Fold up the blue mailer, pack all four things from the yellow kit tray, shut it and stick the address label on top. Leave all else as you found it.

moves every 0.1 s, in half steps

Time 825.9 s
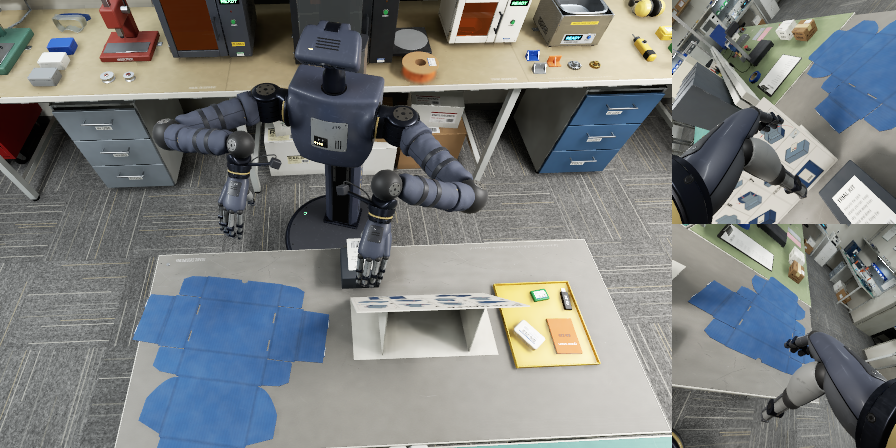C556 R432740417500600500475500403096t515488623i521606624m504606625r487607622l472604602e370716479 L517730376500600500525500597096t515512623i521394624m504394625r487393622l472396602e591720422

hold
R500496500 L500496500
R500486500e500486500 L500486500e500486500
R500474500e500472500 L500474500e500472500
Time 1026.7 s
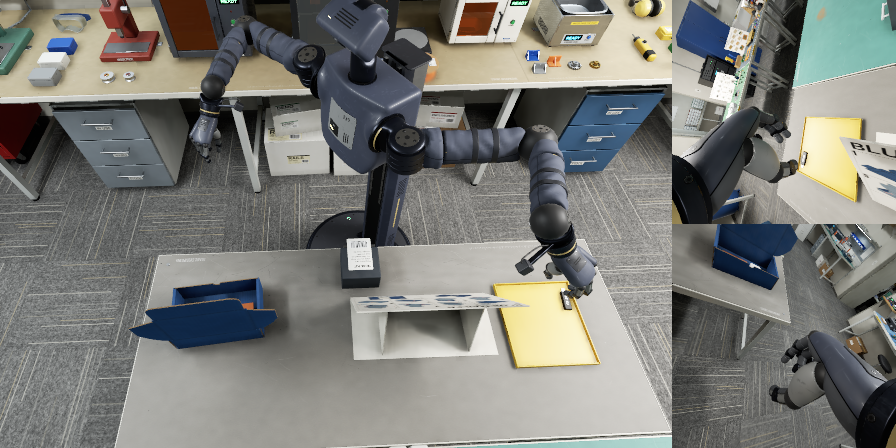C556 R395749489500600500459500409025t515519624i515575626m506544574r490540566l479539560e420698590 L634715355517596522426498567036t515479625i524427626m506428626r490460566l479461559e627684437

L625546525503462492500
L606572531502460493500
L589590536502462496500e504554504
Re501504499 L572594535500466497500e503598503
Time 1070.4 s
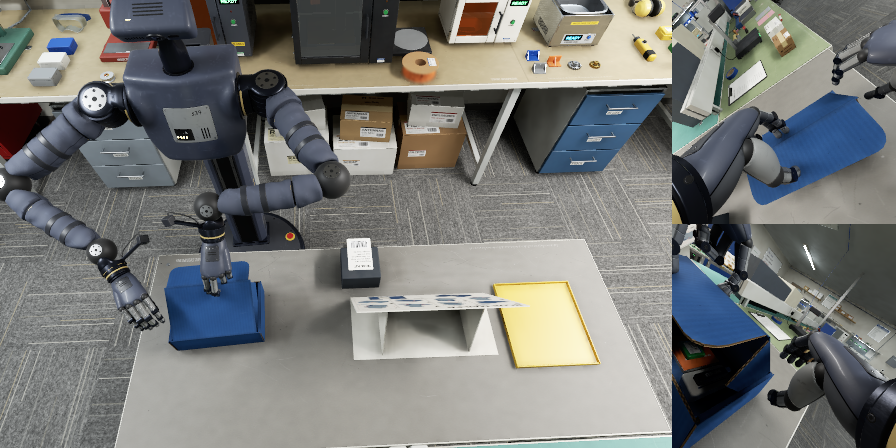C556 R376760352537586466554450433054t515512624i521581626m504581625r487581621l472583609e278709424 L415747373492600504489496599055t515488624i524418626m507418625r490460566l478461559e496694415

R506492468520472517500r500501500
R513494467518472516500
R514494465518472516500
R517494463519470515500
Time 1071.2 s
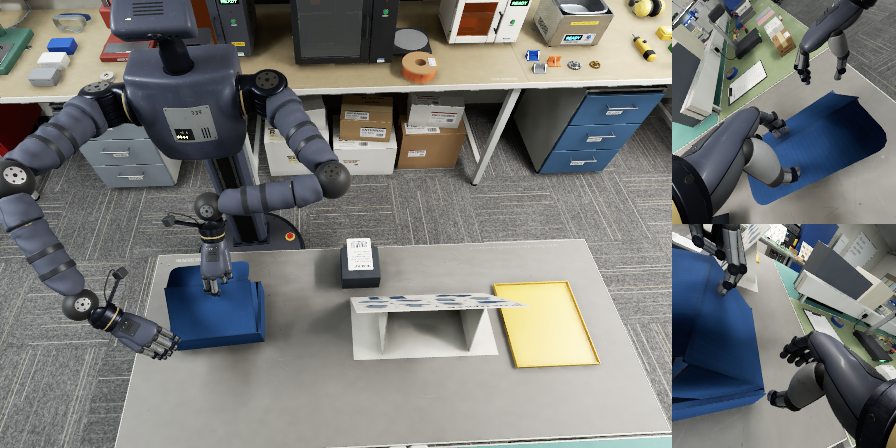C556 R388760336520598508590485458054t515512624i521581626m504581625r487582621l472584609e318670394 L415747373492600504489496599055t516489624i524418626m507418625r490460566l478461559e496693415

R599520475504494504500e588546478
R606522480500498500500e579558486 L499500501
R600528485e570564491
R588538493e562566497
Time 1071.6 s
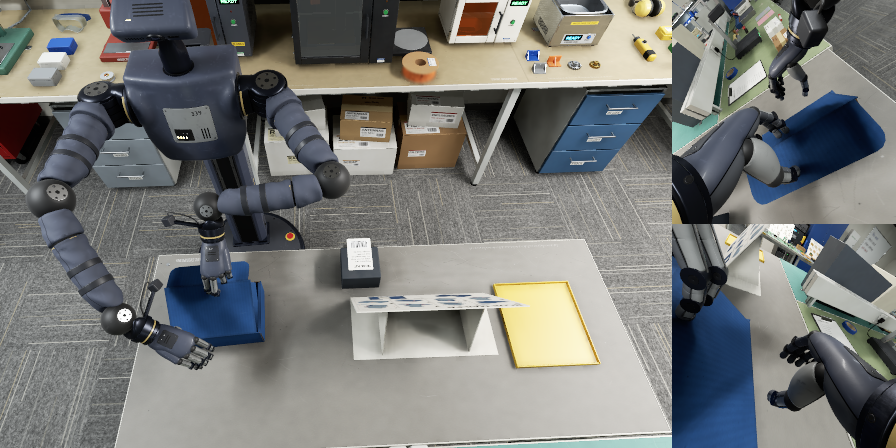C556 R410765332518598509591487460054t515512624i521581626m504581625r487582621l472584609e336681390 L415747373492600504489496599055t515488624i524418626m507418625r490460566l478461559e496694415

R574546501e549566504 L501506501492500500500
R562550506e546568507 L498520510475500496500
R546544512e532550509 L495532515459500494500
R526530520e503528506 L495538515452500495500
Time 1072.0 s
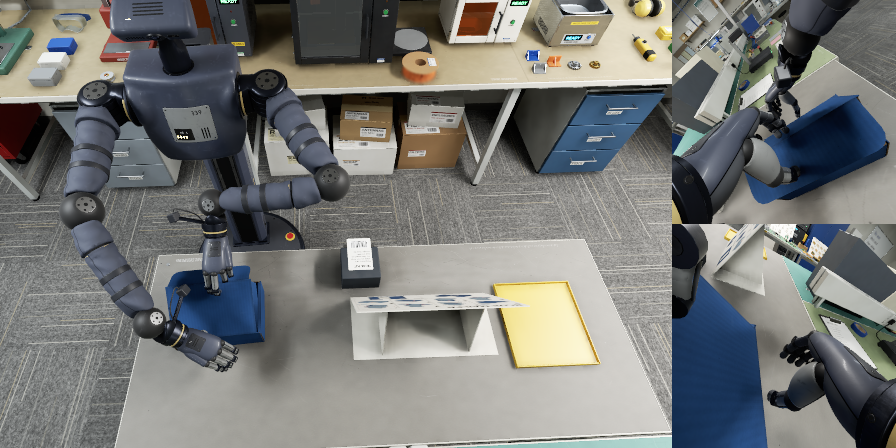C556 R422775333519598509591486460054t515512624i521581626m504581625r487582621l472584609e346694391 L415752374495598483490516598055t514488624i524418626m507418625r490460566l478461559e495697415

R506516519 L497538508456502496500
L497540500463502495500
R499502501 L498538491473500497500
L501538483485500498500
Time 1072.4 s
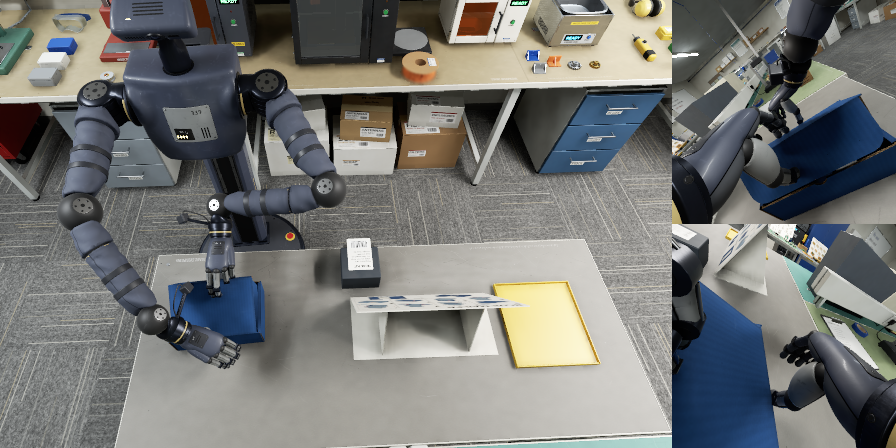C556 R422776335519598509590486460054t515512624i521581626m504581625r487582621l472584609e344696391 L415759373497592461491539592057t514490624i524418626m507418625r490460566l478461559e493706417

L502530482
L502518487497500500500t502496501
Rt501500500
Lt502495500
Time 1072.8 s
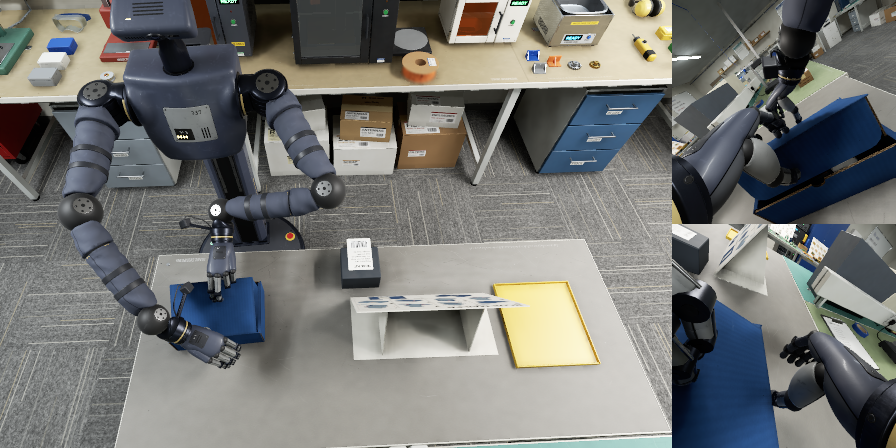C556 R422776335519598509590486460054t514512624i521581626m504581625r487582621l472584609e345696391 L415762372497591460491540591058t514491625i524418626m507418625r490460566l478461559e493708417

L500502494t502494500
hold
L500506497497498500500t502494500
Rt502500500 L503518503494498500500t503493500e496508501
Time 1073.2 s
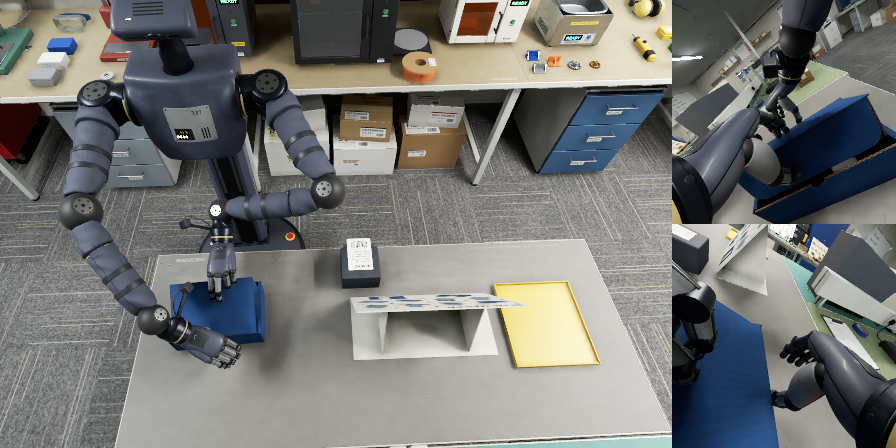C556 R422776335519598509591486460054t514512624i521581626m504581625r487582621l472584609e345696391 L415762372497591459491541591057t514490625i524418626m507418625r490460566l478461559e493708417

L504524507497500500500r500500501
L504520513510500502500
L501516516524500503500t502493500
L500518518532500503500t500496500
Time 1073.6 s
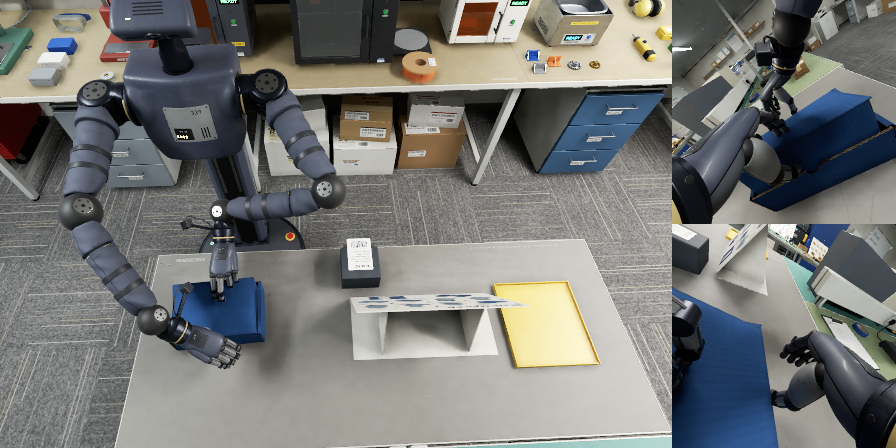C556 R422776335519598509590486460054t515512624i521581626m504581625r487582621l472584609e345696391 L415766375496595468491531595053t517484625i524417626m507415625r490460566l478461559e493709418

R499490496 L499522517528500504500t499497500i499503500m499504500r500500499
R492470485 L499524514515500502500t498504500i499501500r500500499e500500500
R476450479t499500500 L498530513
R451442485 L498532510503500500500m500506500
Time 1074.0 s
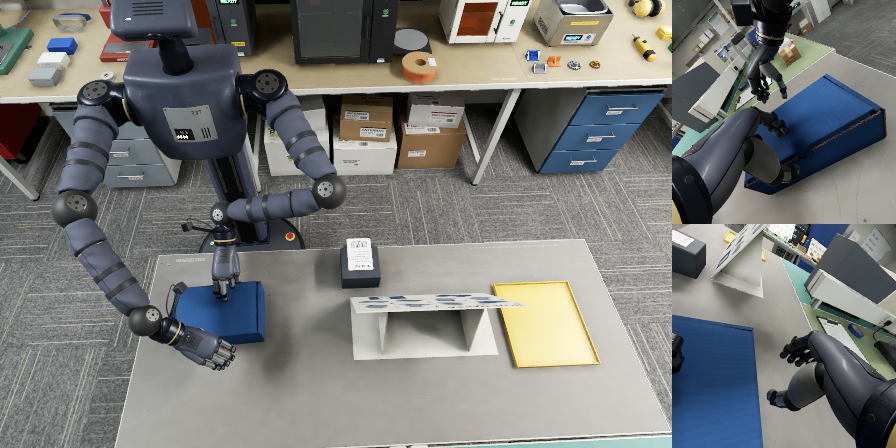C556 R419769332519598509590486460054t516512624i521581626m504581625r487582621l472584609e343692390 L415772378495597478490521597055t515487625i523418626m506416626r490460566l478461559e494709418

R435438491 L500528506
R429438496 L499514501m500505500
R442450498 Lm500505500
R470474497
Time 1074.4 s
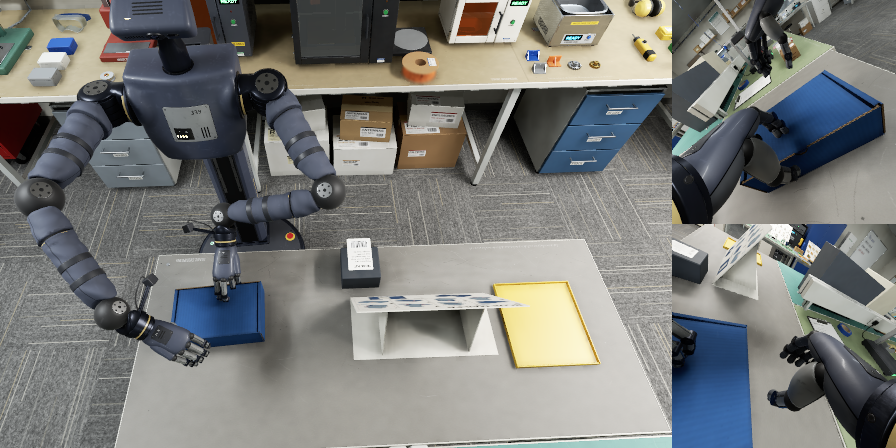C556 R405757332519598508590486460054t515512624i521581626m504581625r487582621l472584609e329681390 L415773378496597477490522597055t515488625i523418626m506417625r490460566l478461559e493711419

hold
hold
Lm500506500
Le501514507
